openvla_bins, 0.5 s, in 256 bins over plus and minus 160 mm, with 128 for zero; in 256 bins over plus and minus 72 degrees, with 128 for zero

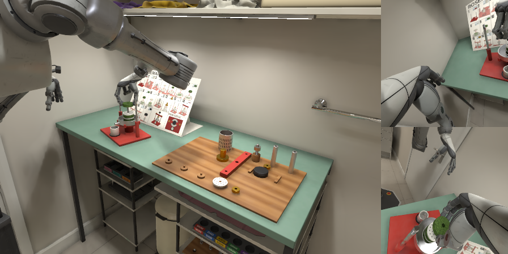R -297 -116 1186, -3 92 38, -99 -7 8, 43, tips 14 21 134, 26 79 135, 7 80 135, -11 47 60. L -581 -101 1073, -3 92 38, 17 38 -91, 104, tips 9 10 133, 25 -112 135, 6 -113 135, -11 -113 131. Base. Camera 1370, 3 -92 -38

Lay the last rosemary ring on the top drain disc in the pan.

128 146 136 128 128 128 69 128 128 128 128 128 128 128 128 128 128 128 128 128 128 128 128 128 128 255 128 128 128 128 128 128 128 128 128 128 128 128 128 128 128
